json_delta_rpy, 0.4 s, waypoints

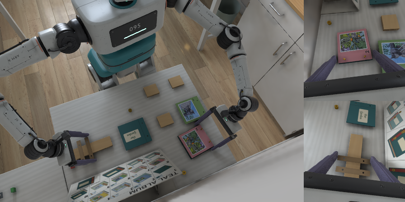R 352 -379 28, 9 53 -84, 99 -17 0, 115. L 588 114 27, -4 -54 -84, -100 7 0, 128. Base. Camera 681 -284 1024, -34 25 -90, 54 84 3

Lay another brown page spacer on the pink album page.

{"right": {"position": {"x": 2.4, "y": 12.5, "z": 24.0}, "grip": 0.83}, "left": {"position": {"x": -4.4, "y": 0.8, "z": 22.6}, "rotation": {"roll": 0.0, "pitch": 0.0, "yaw": 2.6}}}
